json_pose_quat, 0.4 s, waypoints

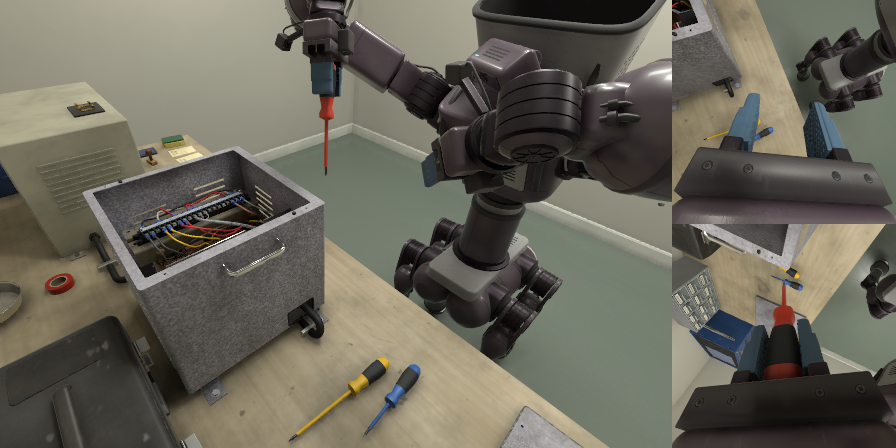R 620 -174 535, 27 33 -90, -83 -39 -39, 30. L 626 106 481, -35 -62 -71, -87 50 0, 50. Camera 1048 321 717, -54 -58 -61, -74 67 2
{"right": {"position": [0.620, -0.174, 0.535], "rotation": [0.216, -0.834, 0.507, -0.033], "gripper": 0.030}, "left": {"position": [0.626, 0.106, 0.481], "rotation": [0.331, 0.462, -0.800, 0.194], "gripper": 0.050}}

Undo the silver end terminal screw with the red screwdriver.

{"right": {"position": [0.657, -0.243, 0.551], "rotation": [0.093, -0.727, 0.680, 0.002], "gripper": 0.000}, "left": {"position": [0.625, 0.107, 0.482], "rotation": [0.331, 0.461, -0.801, 0.192]}}
